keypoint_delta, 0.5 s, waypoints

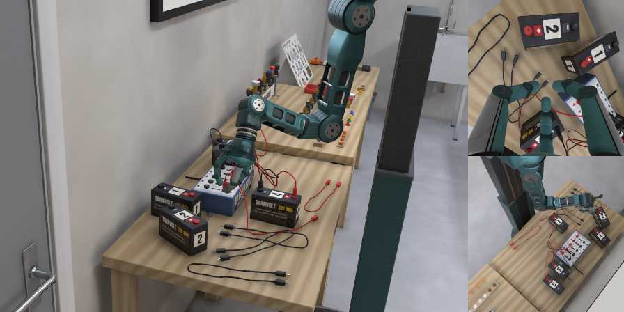R 26 707 1441, -28 96 6, -9 -9 99, 27, tips 0 -22 152, 19 11 152, -19 11 153. Base. Camera 888, 3 39 92, 100 -6 0

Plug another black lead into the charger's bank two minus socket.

R498510487497499500494500490t500500500i500500500m499500500 B500500500
